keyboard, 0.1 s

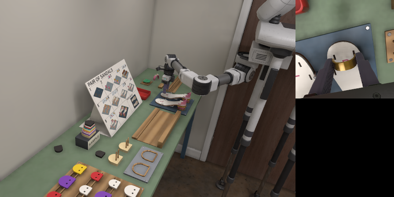R 201 713 1479, 0 100 0, 39 0 92, 39. Base. Camera 761, 5 47 88, 99 -11 0

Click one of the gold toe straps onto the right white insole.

> f1 x10
